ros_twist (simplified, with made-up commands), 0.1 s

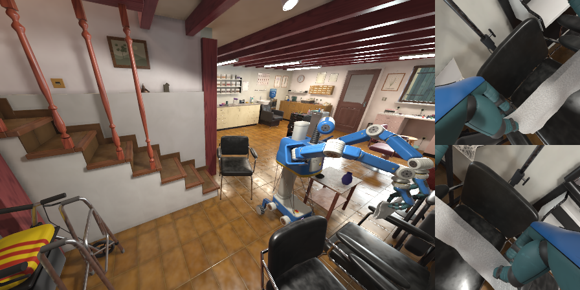R 639 -69 924, -34 0 -94, 94 0 -34, 2, tips 16 29 125, 17 47 124, 4 46 125. L 639 136 924, -34 0 -94, -94 0 34, 2, tips 13 -35 125, 22 -51 126, 2 -53 126. Base. Camera 840 -1274 1580, -85 35 -39, 38 92 1

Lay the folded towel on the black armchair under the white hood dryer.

right_twist: {linear: {x: 0.002, y: 0.001, z: -0.082}, angular: {x: 0.00, y: 0.00, z: 0.00}}
right_gripper: {position: 0.000}
right_thumb: {thumb_x: 0.000, thumb_y: 0.000, thumb_z: 0.000}
right_index: {index_x: 0.000, index_y: 0.000, index_z: 0.000}
right_middle: {middle_x: 0.000, middle_y: 0.000, middle_z: 0.000}
left_twist: {linear: {x: 0.000, y: 0.010, z: -0.079}, angular: {x: 0.00, y: 0.00, z: 0.00}}
left_gripper: {position: 0.000}
left_thumb: {thumb_x: 0.000, thumb_y: 0.000, thumb_z: 0.000}
left_index: {index_x: 0.000, index_y: 0.000, index_z: 0.000}
left_middle: {middle_x: 0.000, middle_y: 0.000, middle_z: 0.000}
cmd_vel: {linear: {x: 0.000, y: 0.000}, angular: {z: 0.00}}
